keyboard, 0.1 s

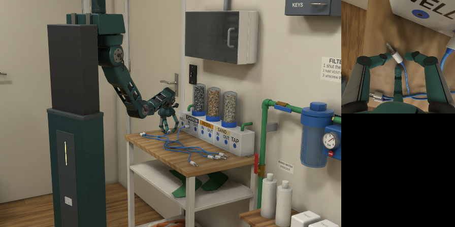R -9 642 2347, 11 99 12, 32 8 -95, 36, tips 0 -26 152, 23 13 152, -22 13 152. Base. Camera 662, 0 23 97, 100 0 0

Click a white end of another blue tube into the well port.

> f1 s1 k1 q3 x7 thumb 0 2 0 index -2 -1 0 middle 2 -1 0
